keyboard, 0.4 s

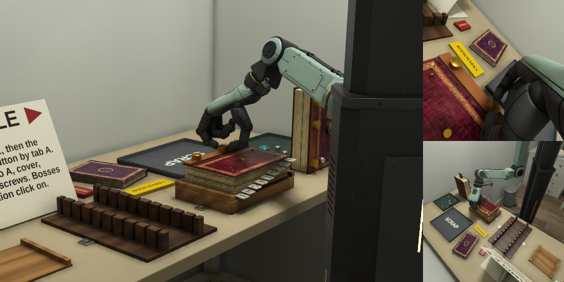R 36 445 1603, 0 100 1, -93 -1 36, 12, tips 22 35 129, 24 78 131, 8 53 89, -13 48 80. Base. Camera 535, 0 26 97, 100 -1 0

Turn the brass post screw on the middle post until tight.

> a2 q30 x1
